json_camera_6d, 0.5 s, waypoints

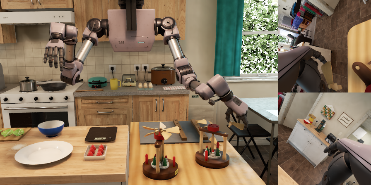R -353 -114 1184, 7 100 -4, 18 -5 -98, 96, tips 15 -12 123, 26 105 124, 5 106 125, -16 106 122, -40 102 103. L 472 147 1272, 21 78 60, -76 -26 60, 48, tips 16 -4 124, 24 -90 126, 5 -44 67, -12 -41 60, -27 -39 54. Base. Camera 1485, -2 -98 -21
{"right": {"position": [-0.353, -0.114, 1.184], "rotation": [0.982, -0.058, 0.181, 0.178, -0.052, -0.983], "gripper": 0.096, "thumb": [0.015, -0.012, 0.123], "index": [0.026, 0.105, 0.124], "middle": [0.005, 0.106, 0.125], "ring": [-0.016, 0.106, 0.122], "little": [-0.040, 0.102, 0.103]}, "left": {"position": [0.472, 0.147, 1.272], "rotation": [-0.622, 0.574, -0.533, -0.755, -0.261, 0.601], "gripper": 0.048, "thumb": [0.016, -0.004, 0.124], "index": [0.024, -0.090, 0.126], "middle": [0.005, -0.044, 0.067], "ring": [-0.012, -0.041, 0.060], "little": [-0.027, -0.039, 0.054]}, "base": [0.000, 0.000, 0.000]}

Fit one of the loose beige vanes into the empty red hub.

{"right": {"position": [-0.352, -0.114, 1.184], "rotation": [0.982, -0.059, 0.181, 0.178, -0.052, -0.983], "gripper": 0.096, "thumb": [0.015, -0.012, 0.123], "index": [0.026, 0.105, 0.124], "middle": [0.005, 0.106, 0.125], "ring": [-0.016, 0.106, 0.122], "little": [-0.040, 0.102, 0.103]}, "left": {"position": [0.399, 0.124, 1.246], "rotation": [-0.412, 0.747, -0.522, -0.817, -0.048, 0.575], "gripper": 0.033, "thumb": [0.015, -0.009, 0.124], "index": [0.024, -0.085, 0.126], "middle": [0.005, -0.044, 0.068], "ring": [-0.011, -0.041, 0.060], "little": [-0.027, -0.038, 0.055]}, "base": [0.000, 0.000, 0.000]}
